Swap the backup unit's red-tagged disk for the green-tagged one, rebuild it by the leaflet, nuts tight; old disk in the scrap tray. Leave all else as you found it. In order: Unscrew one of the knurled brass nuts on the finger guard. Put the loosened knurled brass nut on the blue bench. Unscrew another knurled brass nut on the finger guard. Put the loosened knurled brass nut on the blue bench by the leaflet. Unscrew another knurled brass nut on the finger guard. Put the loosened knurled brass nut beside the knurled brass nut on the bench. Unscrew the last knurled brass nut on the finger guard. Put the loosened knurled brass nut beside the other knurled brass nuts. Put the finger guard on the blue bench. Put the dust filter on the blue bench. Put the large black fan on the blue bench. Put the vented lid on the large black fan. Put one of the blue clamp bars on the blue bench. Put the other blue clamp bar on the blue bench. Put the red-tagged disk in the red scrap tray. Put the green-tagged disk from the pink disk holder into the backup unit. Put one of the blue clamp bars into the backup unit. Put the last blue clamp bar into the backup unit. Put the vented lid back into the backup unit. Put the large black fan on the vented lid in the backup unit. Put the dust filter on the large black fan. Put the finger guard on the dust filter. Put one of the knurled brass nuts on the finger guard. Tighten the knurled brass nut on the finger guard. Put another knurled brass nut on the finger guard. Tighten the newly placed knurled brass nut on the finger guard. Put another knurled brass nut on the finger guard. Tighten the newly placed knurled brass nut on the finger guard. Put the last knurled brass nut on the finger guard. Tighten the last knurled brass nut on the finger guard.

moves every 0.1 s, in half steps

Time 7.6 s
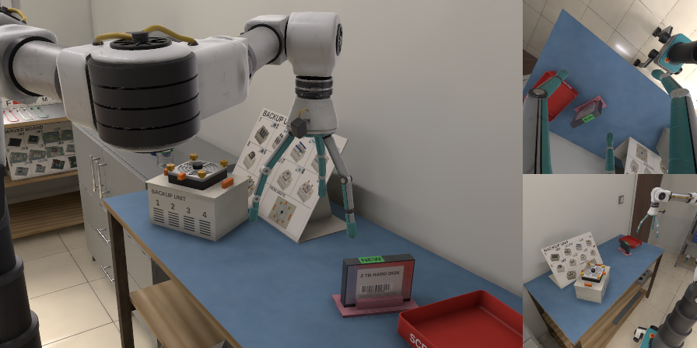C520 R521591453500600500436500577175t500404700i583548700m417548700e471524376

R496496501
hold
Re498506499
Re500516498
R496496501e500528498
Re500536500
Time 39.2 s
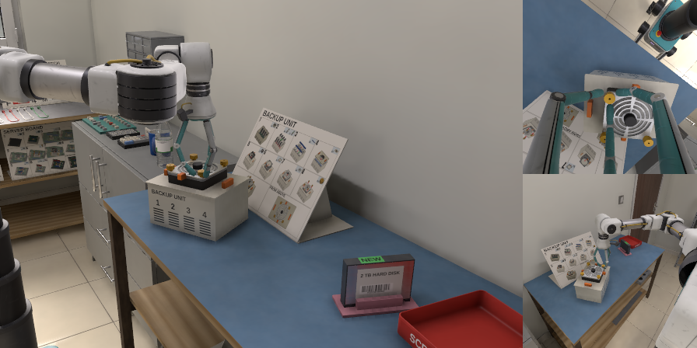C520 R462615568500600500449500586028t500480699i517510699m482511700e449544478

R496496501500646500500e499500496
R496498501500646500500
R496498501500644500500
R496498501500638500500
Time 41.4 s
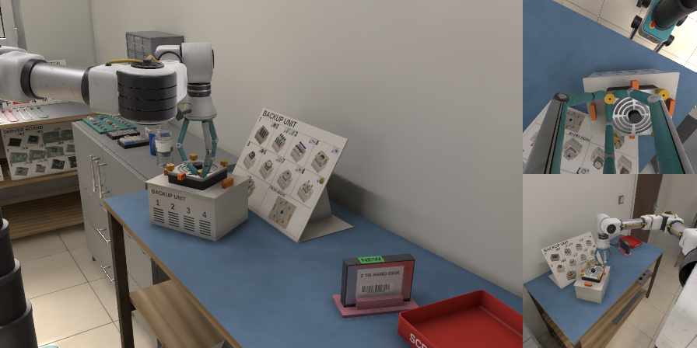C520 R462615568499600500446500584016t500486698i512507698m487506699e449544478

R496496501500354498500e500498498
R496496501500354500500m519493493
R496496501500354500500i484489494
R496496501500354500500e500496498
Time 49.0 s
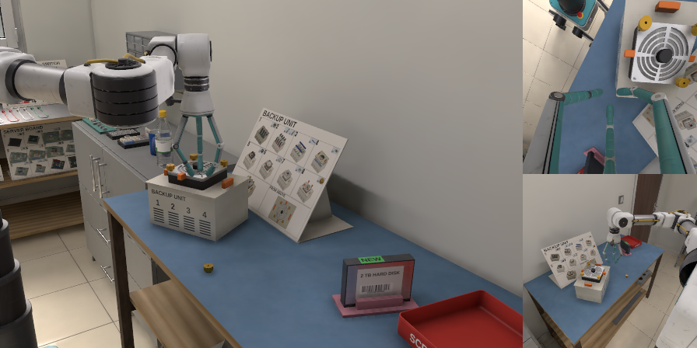C520 R463608554500600500586500551031t500478699i519511700m481511700e444541463

R471482627500616500500e543494611
R468490640500628500500e541494626
R466492649500634500500e535496636
R466492649500636500500e527500636
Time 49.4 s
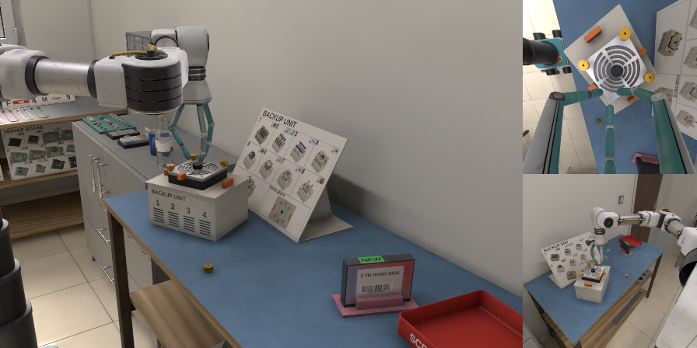C520 R458606577500600499598500483031t500478699i519511700m481511700e451540483

R467494645502632500500e518502634
R469494628501620498500e510502617
R472494608501602498500e503500600
R478494582501578498500e500498572
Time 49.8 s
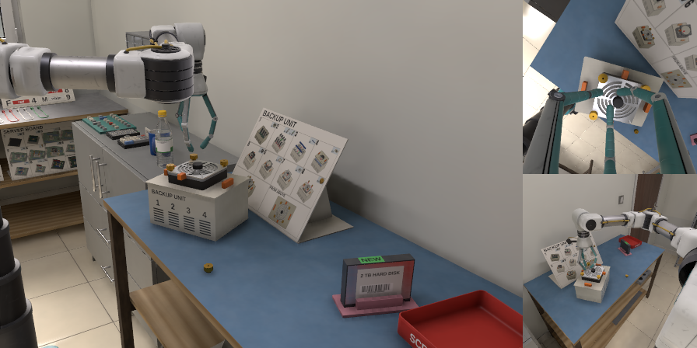C520 R454605598500600499567500426031t500478699i519511700m481511700e453540505

R484496560502556500500
R489496538502536500500
R493496522502522500500
R495496512
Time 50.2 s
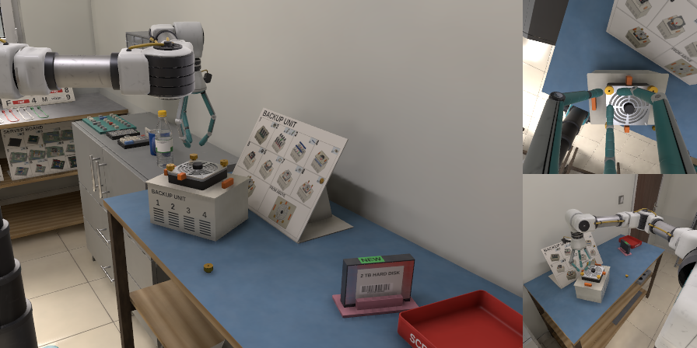C520 R453605604500600500550500413031t500478699i519511700m481511700e453540512

hold
hold
hold
R496506501
R496516499
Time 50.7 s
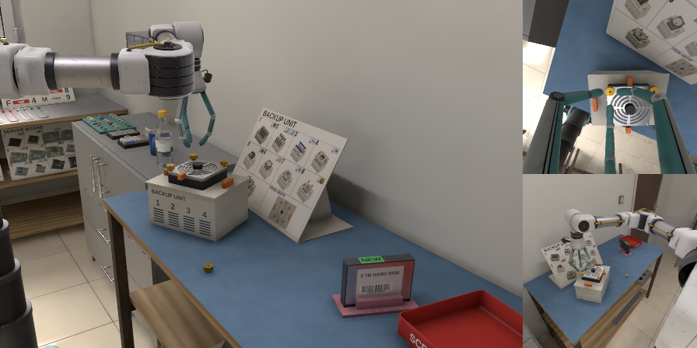C520 R452606604500600500549500413031t500478699i519511700m481511700e453540513

R496528499
R498536499
R498538500
R498536500
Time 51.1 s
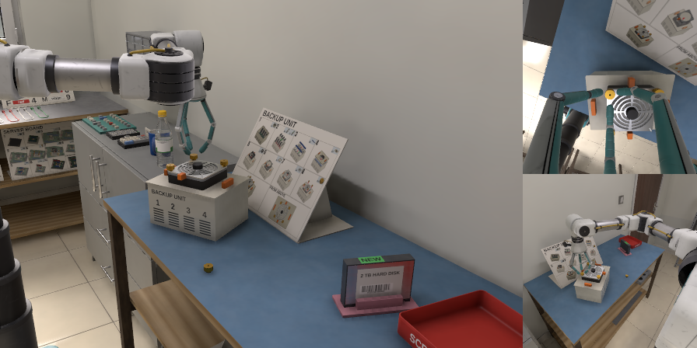C520 R452611604500600500549500413031t500478699i519511700m481511700e453543512

R496528501
R496520501
R496512501
hold
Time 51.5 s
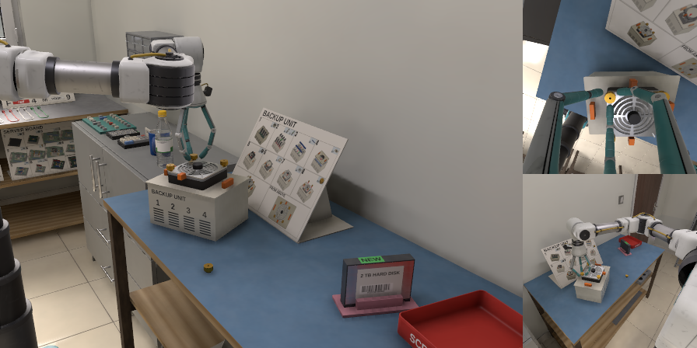C520 R452615604500600500549500413031t500478699i519511700m481511700e453545512

hold
hold
Rt500502501i497499500m502498500
R498498500500498500500t500504501i495497500m504497500
Rt500505500i495497500m504497500
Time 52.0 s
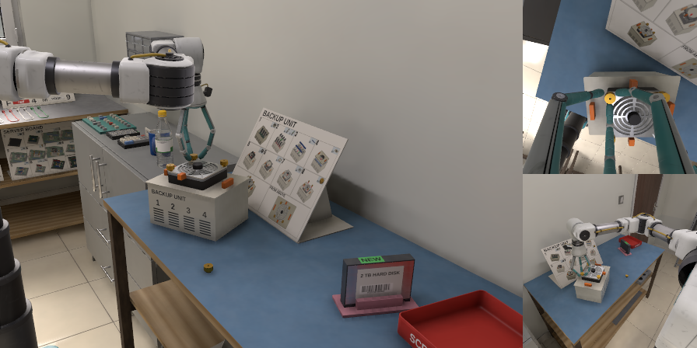C520 R452615604500600500550500413024t500481700i516509700m484509700e453545512

Rt500505500i496498500m505498500
R496498501500498500500t500506498i494497498m506497498
R496496501500492500500t500511496i486492495m514492495
R496496501500470500500t500509497i488493496m511493496
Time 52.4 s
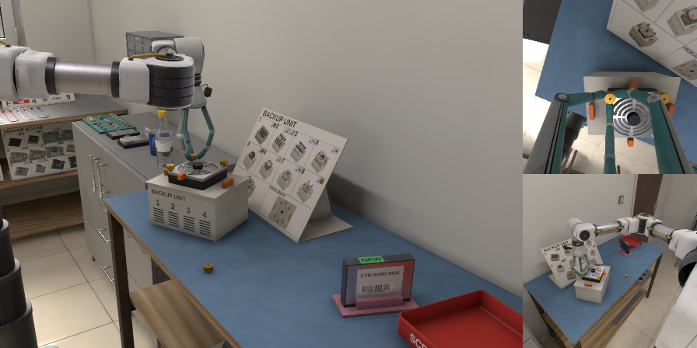C520 R452615604500600500552500415017t500486699i513508699m487507699e453546512

R496496501500440500500t500509497i487492495m513493495e500494500
R496496501500402498500i486491494m514493494
R496496501500372498500t500509497i487491495
R496496501500352498500m514494495e501490496
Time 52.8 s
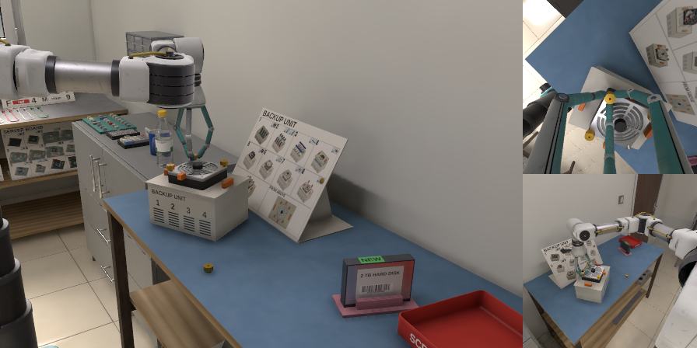C520 R452615604500600500589500454016t500486699i512508699m487507699e453545512

R496496501500344500500t500510497i487490494m515493495
R496496501500340500500t500512496i484489493m517492493
R496496501500340500500i484488493m518491493
R498496500500340500500e500498500
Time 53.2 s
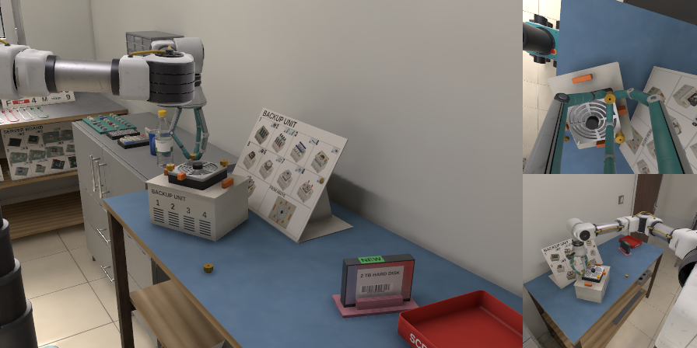C520 R452615604500600500592500540016t500486699i512508699m487507699e453544512

R496496501500340500500m518492493
R496496501500340498500i485489493
R496496501500340498500e500492502
R496496501500340498500
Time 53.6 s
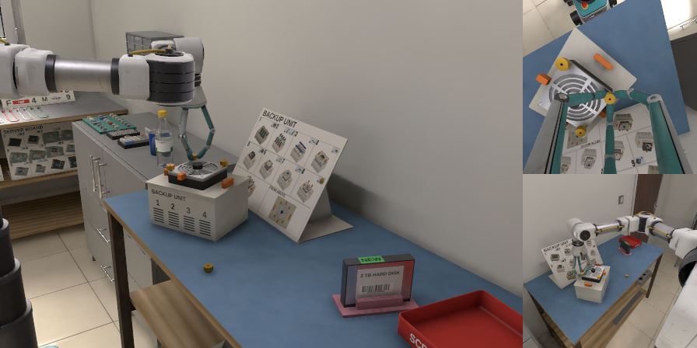C520 R452615604500600500526500597016t500486699i512508699m487508699e453543512

R496496501500340500500
R498496500500340500500
R498496500500342500500e500492502
R496496501500342498500
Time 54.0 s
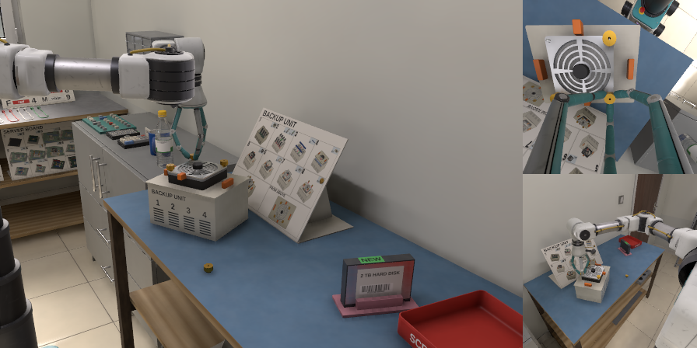C520 R452615604499600500441499581016t500486699i512508699m487508699e453543512

R496494501500340498500i485488493m517491493
R496496501500340498500
R496496501500340500500e500496500
R496496501500340500500
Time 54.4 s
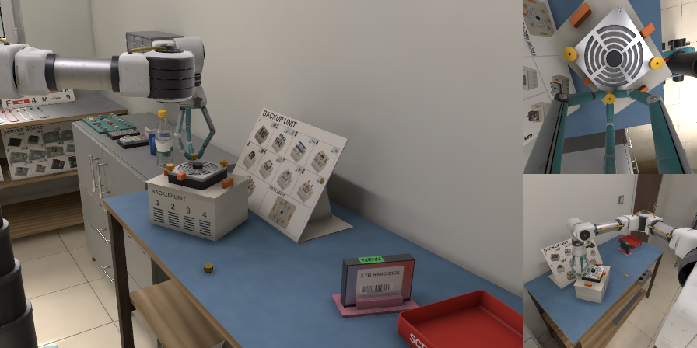C520 R452615604500600500401500515016t500486699i512507699m487507699e453542512

R496494501500340500500
R496496501500340500500
R496496501500340498500e500498500
R496496501500340498500
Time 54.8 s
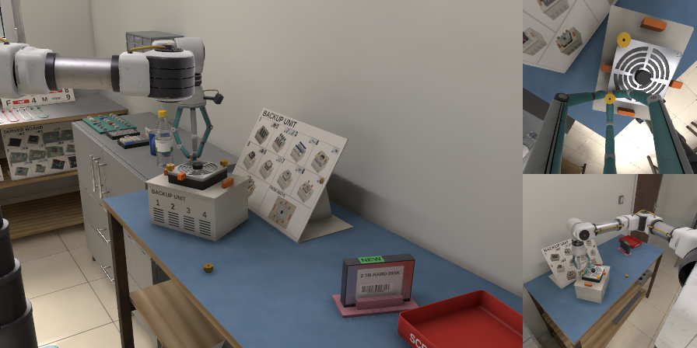C520 R452615604500600500434500425016t500486699i512507699m487508699e453542513

R496494501500348500500
R496496501500390500500t500513496i484488493m517490493
R496496501500438500500
Rt500511496i486489494m515492494
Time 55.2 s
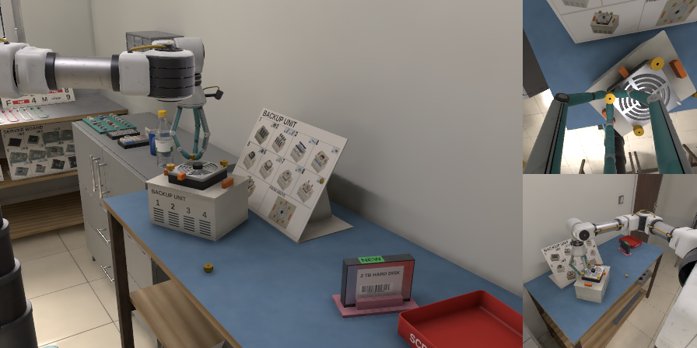C520 R452615604500600499487499401016t500486699i512507699m487507699e453541513

Rt500508497i489491495m511494495
Rm511494496
Rm512493496
Rt500505499i494495498m506497498
Rt500501500i499500500m501500500
R496496501500526500500t500499500i501500500m499501500e501494496
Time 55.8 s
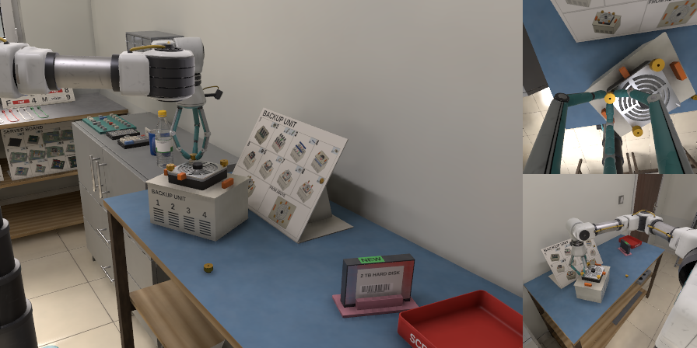C520 R452615604500600500488500401018t500485699i513508700m487508699e453541513

R498496500500572500500t500499500i501501500m499501500
R498496500500616500500t500498500i501501500m498501500
R498496500500642500500t500497500i502501500m498501500
R498498500500650500500e500500494
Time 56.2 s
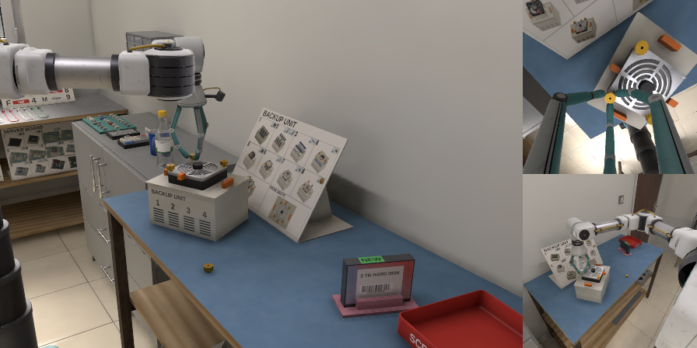C520 R452615604500600500442500419023t500482699i516509700m484509699e453541513

R496498501500654500500i502501500m499500500
R496498501500654500500t500499500m498501500
R496496499500656500500t500498500
R498498499500656500500e500506498
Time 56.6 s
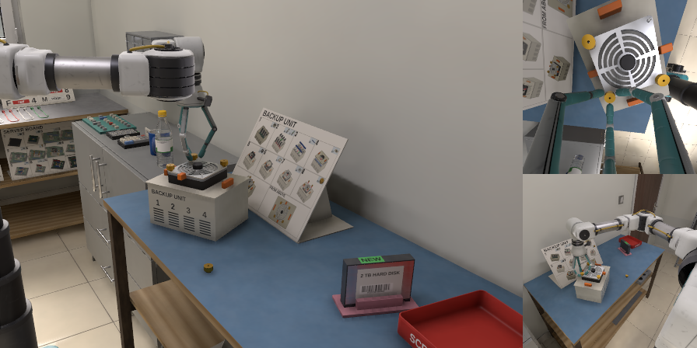C520 R452615604500600500400500492027t500480699i517510700m483510699e453541513

R498498500500656500500
R498498500500654500500e500498500
R496498501500654500500
R496498501500654500500
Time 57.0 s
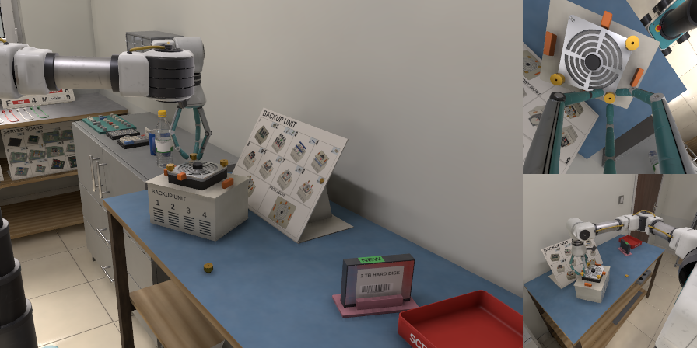C520 R452615604500600500430500571028t500479699i517510700m482510699e453542512

R496496501500654500500
R498498500500656500500e500502500
R498498500500656500500
R498498500500656500500
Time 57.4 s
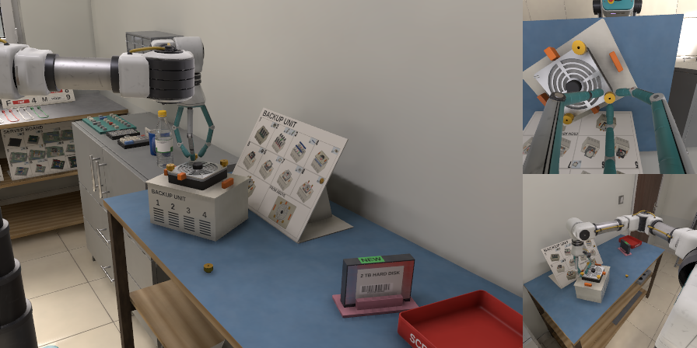C520 R452615604500600500509500600028t500479699i517510700m482510699e453542513

R496498501500654500500
R496498501500654500500e500508498
R496498501500654500500
R498496500500654500500e500500494
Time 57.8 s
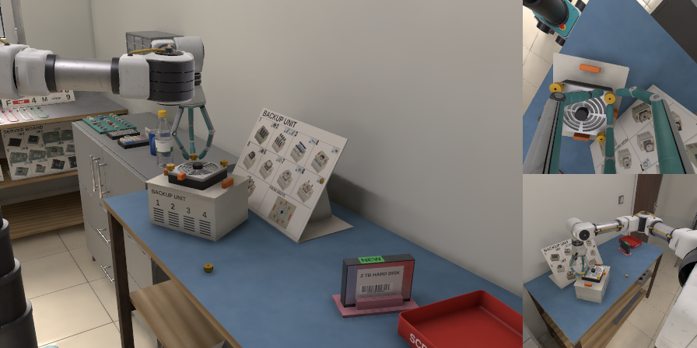C520 R452615604500600500582500557028t500479699i517510700m482510699e453543513

R498498500500656500500
R498498500500656500500
R496498501500656500500
R496496501500654500500e500506498
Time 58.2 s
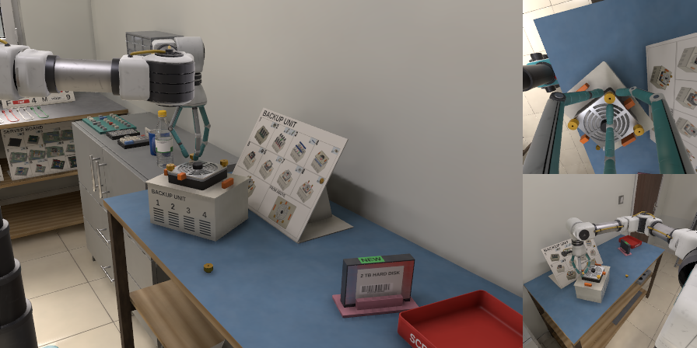C520 R452615604500600500597500474028t500479699i517510700m482510699e453544513

R496498499500654500500
R496498499500628498500
R496498501500582498500
hold
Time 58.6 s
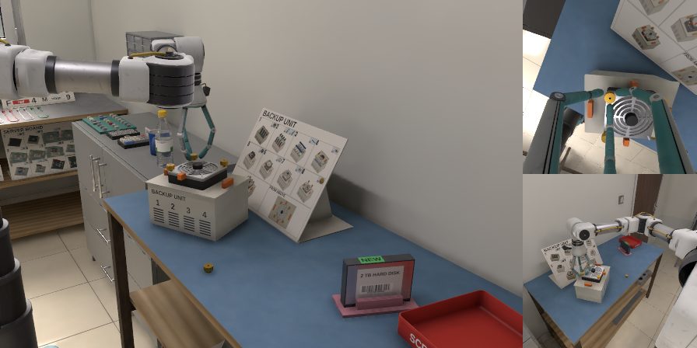C520 R452615604500600500554500416028t500479699i517510700m482510699e453545513

R498496500500512500500
R498498500
hold
Rt500502500i497498499m502499500
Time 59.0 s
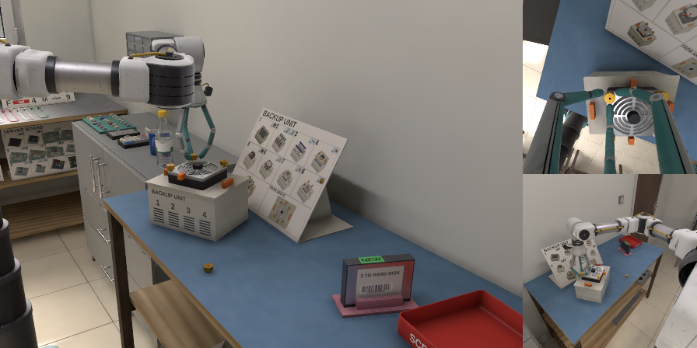C520 R452615604500600500549500413028t500479699i517510700m482510699e453545513

Rt500504500i495497499m504498500
Ri496498500m504498500
Rt500504500m503498500
R496498501500492500500t500501500i497498499m503498499
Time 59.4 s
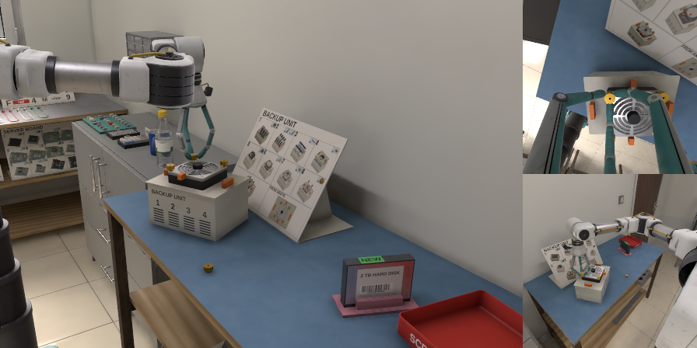C520 R452615604500600500549500413020t500484699i514508700m486508699e453545513

R496498501500452500500t500506498i490495496m509495496e501494496
R496498501500402500500t500508497i487493495m512493495
R496496501500364500500
R496496501500348500500m512495496e500494494
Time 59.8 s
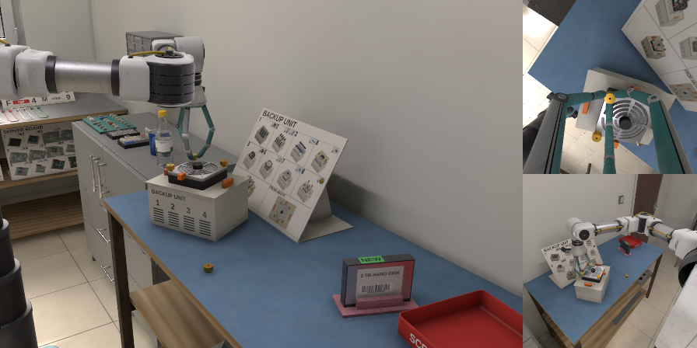C520 R452615604500600500580500440017t500486698i512508699m486506699e453544513

R496496501500342500500t500507498i488491495m514495496
R496496501502340500500t500509497i486490494m516494494
R496496501502340500500t500510496i484489493m518493493e501494496
R496496501500340500500t500511496i483489493m518493493
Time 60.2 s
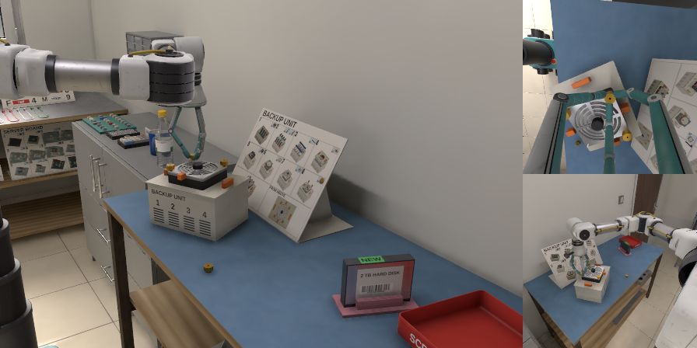C520 R452615604500600500597500524016t500486698i512507699m487506699e453544512

R496496501500340498500
R496496501500340498500
R496496501500340500500t500510497i484488493e500494500
R496496501500340500500
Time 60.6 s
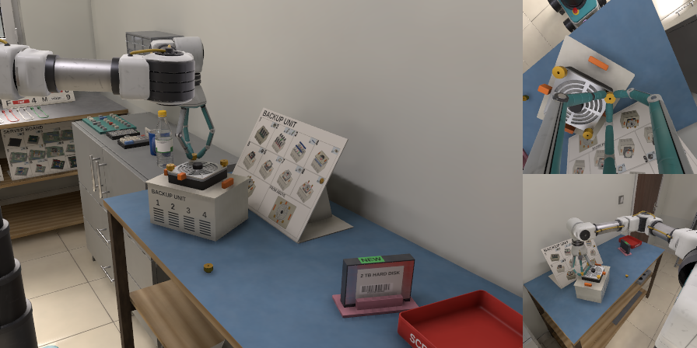C520 R452615604500600500541500591016t500486698i512507699m487506699e453543512

R496496501500340500500
R496496501500340500500m519494493
R496496501500340500500e500494502
R496496501500340498500
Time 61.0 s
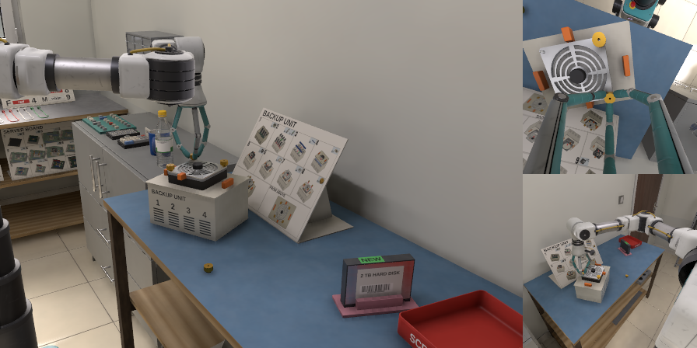C520 R452615604499600500455499589016t500486698i512507699m487507699e453542512

R496496501500340498500
R496498501500340498500
R496498501500342500500e500498500
R496498501500342500500
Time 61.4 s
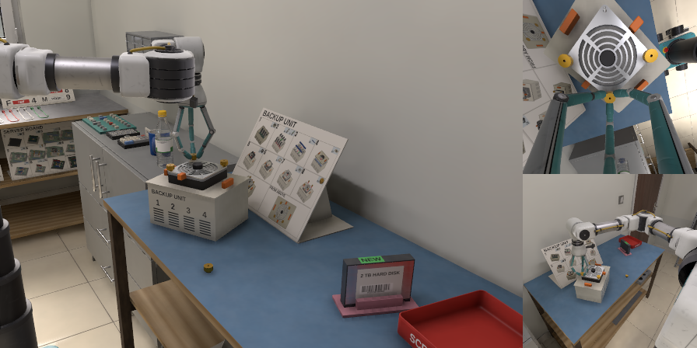C520 R452615604500600500405500531016t500486698i513506699m488507698e453542513

R496496501500340500500i482490492m517494493
R496496499500340500500e500496500
R496496501500340498500
R498496500500340498500
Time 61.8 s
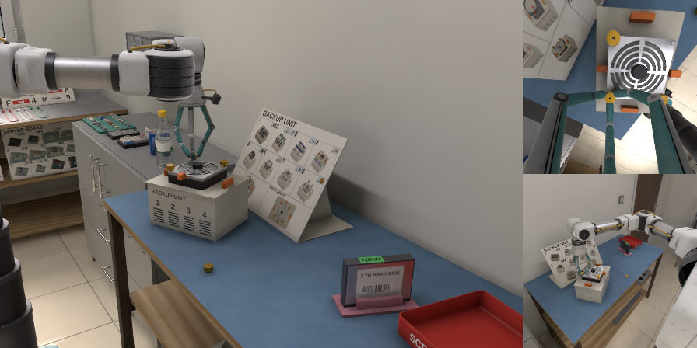C520 R452615604499600500423499436016t500486698i513506699m488507698e453541513

R498498500500340500500e500498494
R498498500500348500500
R498498500500390500500
hold
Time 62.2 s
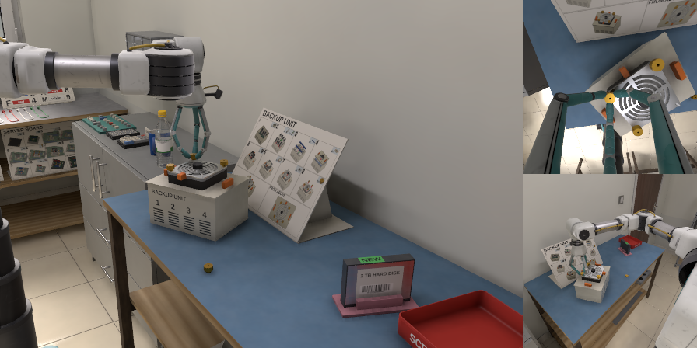C520 R452615604500600500496500400016t500486698i513507699m488507698e453541513

R498496500500476500500
hold
hold
hold
